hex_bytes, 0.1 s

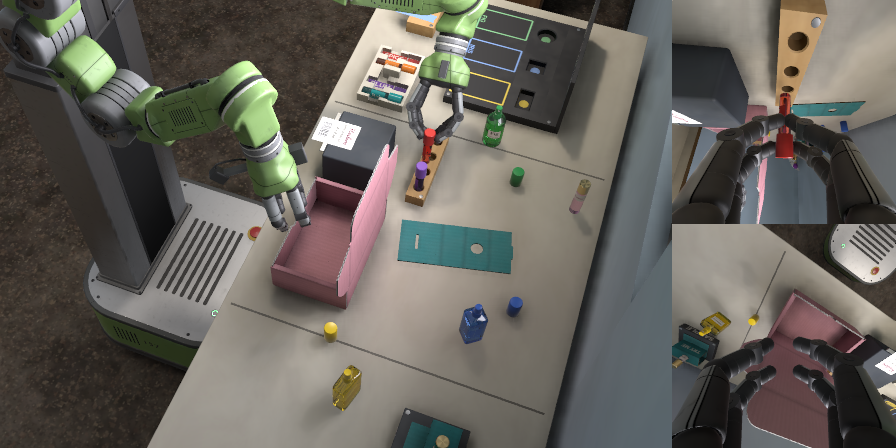R -68 1070 728, 23 97 -9, -17 13 98, 20, tips 18 -18 147, 18 18 147, -18 18 147, -18 -18 147. L 177 1190 987, -22 66 -72, 96 0 -29, 0, tips 18 7 146, 18 -6 145, -18 -15 146, -18 18 146. Base. Camera 2094, 0 83 55, 100 0 0

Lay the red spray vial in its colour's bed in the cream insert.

800800800800800800D7680080080080080080080080080080080080088C7B97297C38C86E4FFF800800800800800800800800800800800800800800800
